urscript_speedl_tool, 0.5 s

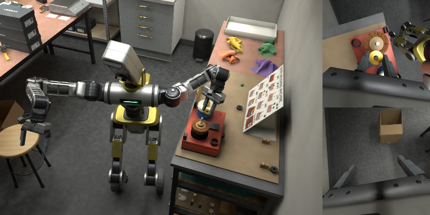R -550 1010 824, -18 82 -54, -95 0 31, 110. L 273 982 1065, -23 95 -21, -67 0 74, 34. Base. Camera 1232, 2 67 74, 100 -3 0

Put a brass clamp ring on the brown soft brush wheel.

speedl(in_tool([0.000, 0.000, 0.000, 0.00, 0.00, 0.00]), a=5) # right
rq_move(0) # right
speedl(in_tool([0.035, -0.001, 0.013, 0.00, -0.01, -0.01]), a=5) # left
rq_move(198) # left
set_base([0.000, 0.000, 0.000])
